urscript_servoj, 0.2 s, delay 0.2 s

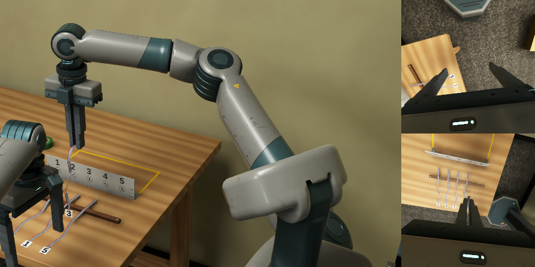R joints 123 34 -116 66 117 -96 -70, 703 -331 241, -1 1 -100, -99 -13 1, 7. L joints 100 1 -86 72 98 -97 72, 630 -95 123, 0 0 -100, 0 100 0, 128. Torso joints 551. Camera -53 525 879, 39 -79 -47, -88 -46 5
servoj([2.1421, 0.5981, -2.0172, 1.1528, 2.0412, -1.6738, -1.2234]) # right
rq_move(241) # right
servoj([1.7419, 0.0162, -1.5065, 1.2632, 1.7116, -1.6854, 1.2617]) # left
rq_move(0) # left
set_torso([0.551])

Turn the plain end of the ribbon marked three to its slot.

servoj([2.0419, 0.5710, -2.0147, 0.9595, 1.9919, -1.6555, -1.3429]) # right
rq_move(243) # right
servoj([1.7419, 0.0160, -1.5065, 1.2642, 1.7118, -1.6854, 1.2630]) # left
